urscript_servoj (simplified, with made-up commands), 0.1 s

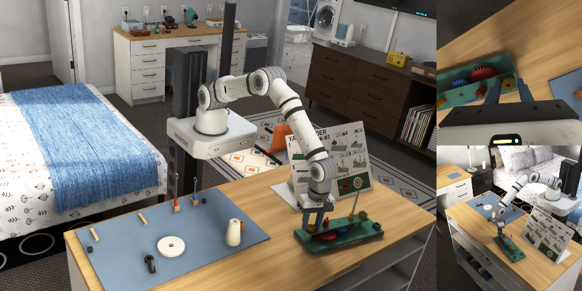R joints 2 57 69 0 54 20, 738 -26 940, 0 0 -100, -38 -93 0, 36. Torso joints 594. Base. Camera 1436 -959 1811, -71 52 -47, 56 83 8
servoj([0.0388, 0.9947, 1.2041, 0.0002, 0.9402, 0.3459])
rq_move(172)
set_torso([0.594])
set_base([0.000, 0.000, 0.0000])

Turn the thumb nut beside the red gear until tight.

servoj([0.0423, 0.9690, 1.2170, 0.0089, 0.9414, 0.3373])
rq_move(173)
set_base([0.000, 0.000, -0.0004])
